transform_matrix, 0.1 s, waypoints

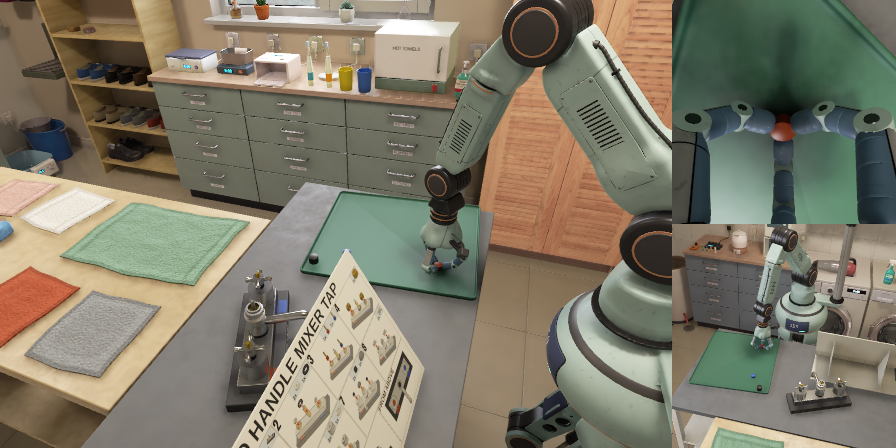R 354 -148 8, 0 0 -100, 98 17 0, 15, tips 0 -17 132, 13 7 132, -13 7 132. Base. Camera 262 685 738, 32 -75 -59, -93 -36 -5
matrix: -0.173 0.985 0.002 0.354 0.985 0.173 -0.001 -0.148 -0.001 0.001 -1.000 0.008; gripper: 0.015; thumb: 0.000 -0.017 0.132; index: 0.013 0.007 0.132; middle: -0.013 0.007 0.132
base: 0.000 0.000 0.000

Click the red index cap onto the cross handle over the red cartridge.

matrix: -0.176 0.984 0.005 0.372 0.984 0.176 0.003 -0.131 0.002 0.005 -1.000 0.045; gripper: 0.001; thumb: 0.000 -0.009 0.127; index: 0.002 0.001 0.124; middle: -0.002 0.001 0.124
